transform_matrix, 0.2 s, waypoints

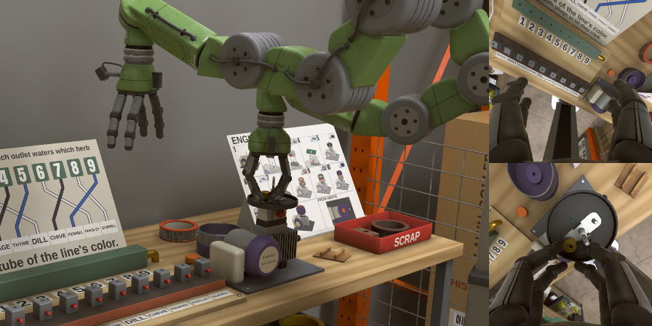R 441 -191 192, 0 0 -100, -87 -49 0, 17, tips 19 -17 147, 18 16 147, -18 13 146, -18 -13 147. L 628 51 330, 0 0 -100, 14 -99 0, 126, tips 18 74 147, 18 -74 147, -18 -74 147, -18 74 147. Base. Camera -259 1416 635, 42 -88 -21, -90 -44 5
right matrix: 0.493 -0.870 0.000 0.441 -0.870 -0.493 0.003 -0.191 -0.003 -0.001 -1.000 0.192; gripper: 0.017; thumb: 0.019 -0.017 0.147; index: 0.018 0.016 0.147; middle: -0.018 0.013 0.146; ring: -0.018 -0.013 0.147
left matrix: 0.990 0.142 0.002 0.628 0.142 -0.990 0.003 0.051 0.003 -0.002 -1.000 0.330; gripper: 0.126; thumb: 0.018 0.074 0.147; index: 0.018 -0.074 0.147; middle: -0.018 -0.074 0.147; ring: -0.018 0.074 0.147
base: 0.000 0.000 0.000

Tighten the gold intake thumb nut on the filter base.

right matrix: 0.318 -0.948 -0.001 0.446 -0.948 -0.318 0.003 -0.190 -0.003 0.000 -1.000 0.192; gripper: 0.000; thumb: 0.019 -0.009 0.143; index: 0.018 0.003 0.141; middle: -0.018 0.002 0.141; ring: -0.018 -0.001 0.142
left matrix: 0.990 0.142 0.003 0.628 0.142 -0.990 0.003 0.051 0.003 -0.003 -1.000 0.329
base: 0.000 0.000 -0.001
